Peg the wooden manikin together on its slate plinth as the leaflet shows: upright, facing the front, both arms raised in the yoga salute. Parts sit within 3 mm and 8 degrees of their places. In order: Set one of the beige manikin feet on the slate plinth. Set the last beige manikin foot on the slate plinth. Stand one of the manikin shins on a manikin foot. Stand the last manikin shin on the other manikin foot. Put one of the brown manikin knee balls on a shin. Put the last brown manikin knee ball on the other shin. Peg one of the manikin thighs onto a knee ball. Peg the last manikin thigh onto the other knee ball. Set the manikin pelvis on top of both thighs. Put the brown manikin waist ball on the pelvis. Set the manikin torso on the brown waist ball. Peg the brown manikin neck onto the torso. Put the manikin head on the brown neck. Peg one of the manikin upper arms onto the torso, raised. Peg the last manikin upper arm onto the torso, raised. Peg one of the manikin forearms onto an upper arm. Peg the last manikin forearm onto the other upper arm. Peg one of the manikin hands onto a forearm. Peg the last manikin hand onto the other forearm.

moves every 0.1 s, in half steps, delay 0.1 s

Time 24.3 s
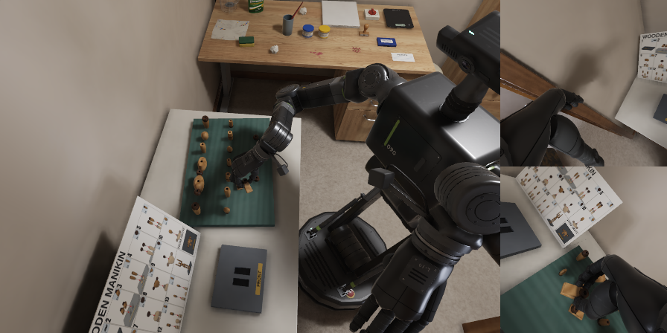C557 R490719382497600502406498465014t514530624i524558626m506561624r490542556l478542551e533700463 L546627276500600500558500581096t515512623i521394624m504394625r487393622l472396602e617618258

R500486424498462501500
R499490422498462501500e477490454 L503498501
R498494420500462500500
R498498420500462500500
R499504418500462500500
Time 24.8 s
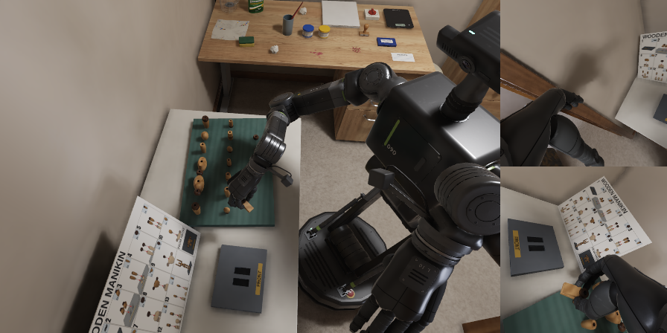C557 R489717361496600502423498436014t514530624i524558626m506561624r490542556l478542551e527698450 L546627276500600500558500581096t515512623i521394624m504394625r487393622l472396602e617618258

R498508416498462501500
R497514414498464501500t503515496m500495498r500501499
R494524413498464501500
R494532411501462502500
R494544409501462502500
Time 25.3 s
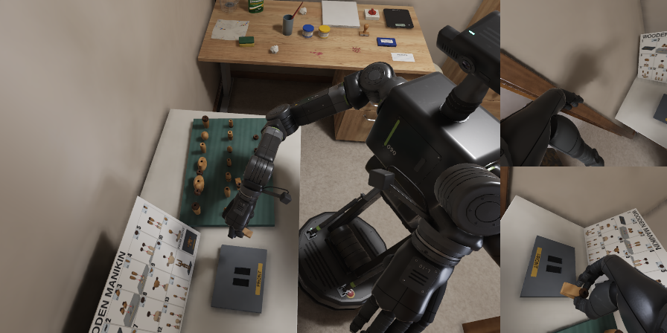C557 R488721339496600500449498414015t515530624i524558626m506560624r490543556l478542551e523697434 L546627276500600500558500581096t515512623i521394624m504394625r487393622l472396602e617618258

R494554409498464501500
R495568420498466501500
R496576439498472501500
R497570463498478501500
R499554485498486501500
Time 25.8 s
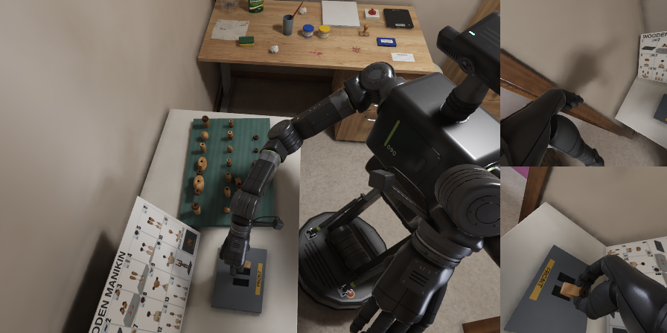C557 R487737319496600500475499403015t515530624i524558626m506560624r490543556l478542551e525696415 L546627276500600500558500581096t515512623i521394624m504394625r487393622l472396602e617618258

R501534497498492501500
hold
hold
hold
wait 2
R500498504
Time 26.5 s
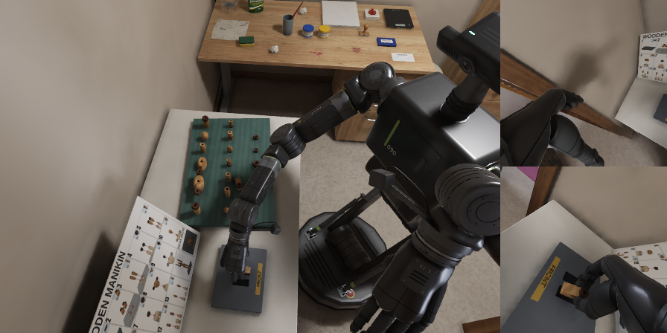C557 R486744317495600499481498402015t515530624i524558626m506560624r490543556l478542551e527698411 L546627276500600500558500581096t515512623i521394624m504394625r487393622l472396602e617618258

R501498506
R502498508
hold
hold
R501498502
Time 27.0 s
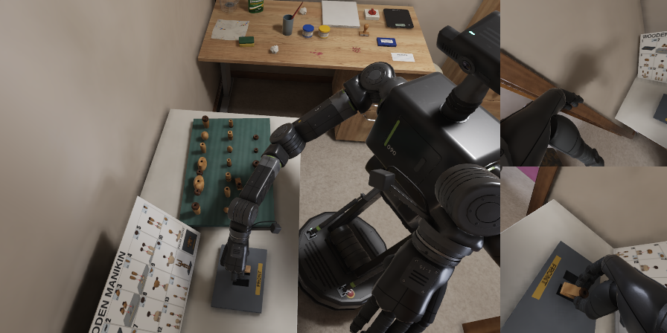C557 R486744318495600499481498402015t515530624i524558626m506560624r490543556l478542551e527698412 L546627276500600500558500581096t515512623i521394624m504394625r487393622l472396602e617618258

hold
R501500502499502503500
R498508501498508510500
R498516501499512516500
R501516502499508521500
R505512502500504518500
R505510502501500511500
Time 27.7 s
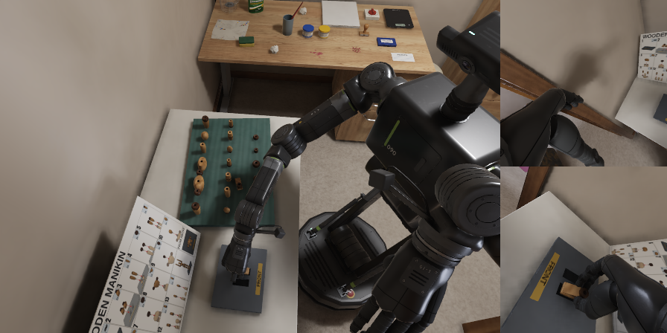C557 R486747318486599499475495403015t515530624i524558626m506560624r490543556l478542551e528701413 L546627276500600500558500581096t515512623i521394624m504394625r487393622l472396602e617618258

R505508502
R505506502499500498500
R503502501498500492500
R496502502497500481500
R493504504496500475500
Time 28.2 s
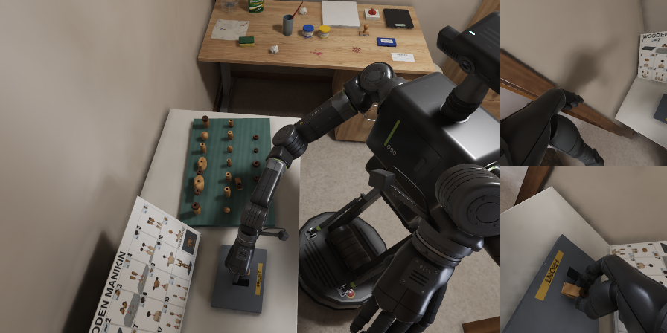C557 R487749318483599499475495403015t514530624i524558626m506561624r490543556l478542551e529702414 L546627276500600500558500581096t515512623i521394624m504394625r487393622l472396602e617618258

R495502503497500481500
R499498503
Rt502514496m500496499
Rt502511497i499493498m500497499
Rt502510497i499494498m500497499
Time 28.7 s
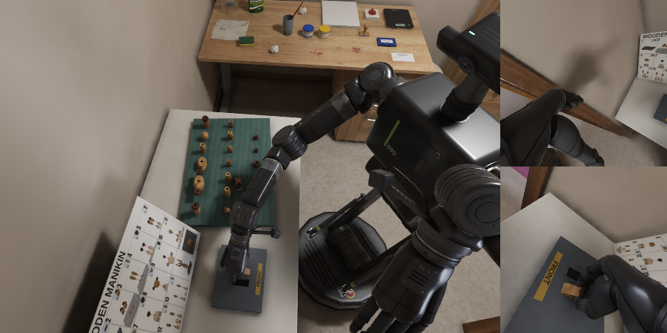C557 R486750318496600498475497403015t514530624i524558626m506561625r490543556l478542551e529700412 L546627276500600500558500581096t515512623i521394624m504394625r487393622l472396602e617618258

Rt501504499i499497499m500499499
R499500503t500499500i499500500m500500499
Ri500501500m500501500
Rt500499500i500502500m500502500
Rt500498500i500502500m500502500
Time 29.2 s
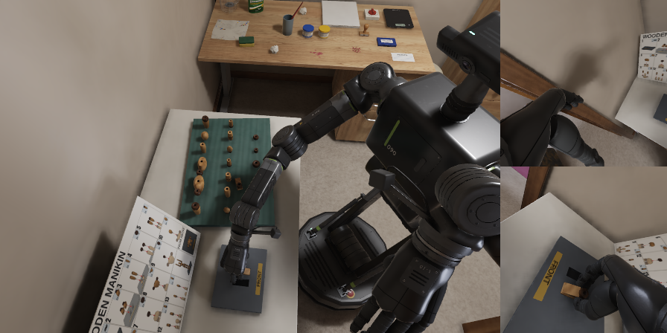C557 R486750318495600498475497403017t514528624i524559626m506562624r490543556l478542551e529700412 L546627276500600500558500581096t515512623i521394624m504394625r487393622l472396602e617618258

Rt500496500i500504500m500504500
Rt500490500i500513500m500509501r500498504l500499501
Rt501484500i500515500m500512501l501498505
Rt501485499i500511499r500498507l500499504
Rt501488500l500499502
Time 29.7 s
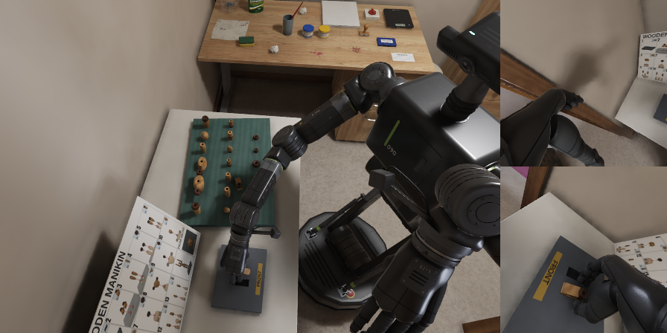C557 R486750318495600498475497403037t515520624i524572626m506572625r490541559l478540553e529700412 L546627276500600500558500581096t515512623i521394624m504394625r487393622l472396602e617618258

Rt500495500r500500504l500500502
Rt500501501i500501500r500500502
Rt500503500r500500502
R501500502t500504500r500500502l500500502
Rt500505500
Rt500505500
Rt500506500l501500501
